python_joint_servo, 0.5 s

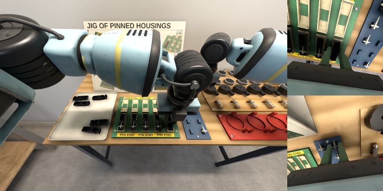R joints 135 43 -95 101 97 -90 57, 540 -212 23, 0 0 -100, 0 -100 0, 19. L joints 140 -2 -97 95 -76 82 95, 414 -95 24, 0 0 -100, 0 -100 0, 25. Torso joints 261. Base. Head 0 48. Camera 237 0 354, 67 0 -74, 0 -100 0
right.servo_j([2.352, 0.745, -1.660, 1.755, 1.685, -1.567, 1.000])
right.gripper.move(0.019)
left.servo_j([2.451, -0.035, -1.694, 1.651, -1.326, 1.426, 1.650])
left.gripper.move(0.025)
torso.move(0.261)
base.move(0.000, 0.000, 0.000)
head.move(0.001, 0.830)

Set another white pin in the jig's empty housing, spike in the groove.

right.servo_j([2.388, 0.739, -1.632, 1.772, 1.723, -1.611, 1.027])
right.gripper.move(0.016)
left.servo_j([2.487, 0.019, -1.671, 1.673, -1.289, 1.453, 1.542])
torso.move(0.263)
head.move(0.000, 0.830)
